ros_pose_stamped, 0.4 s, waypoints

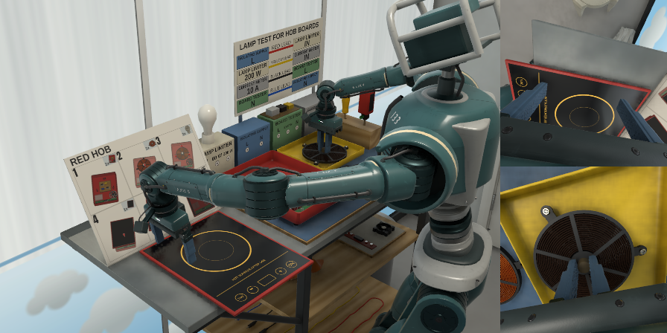R 453 -485 46, -1 0 -100, 94 -33 -1, 19. L 558 339 122, -6 -17 -98, 94 -35 0, 110. Base. Camera -119 1390 986, 37 -81 -46, -91 -41 0
right_pose: {position: {x: 0.4530, y: -0.4851, z: 0.0460}, orientation: {x: -0.817, y: -0.577, z: 0.007, w: 0.002}}
right_gripper: {position: 0.0187}
left_pose: {position: {x: 0.5578, y: 0.3394, z: 0.1215}, orientation: {x: 0.817, y: 0.569, z: -0.073, w: 0.053}}
left_gripper: {position: 0.1100}
base: {forward: 0.0000, left: 0.0000, turn_left: 0.000}

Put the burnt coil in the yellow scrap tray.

right_pose: {position: {x: 0.4520, y: -0.4853, z: 0.0407}, orientation: {x: -0.817, y: -0.577, z: 0.007, w: 0.002}}
right_gripper: {position: 0.0000}
left_pose: {position: {x: 0.5577, y: 0.3396, z: 0.1218}, orientation: {x: 0.817, y: 0.569, z: -0.073, w: 0.053}}
base: {forward: 0.0001, left: 0.0000, turn_left: 0.000}
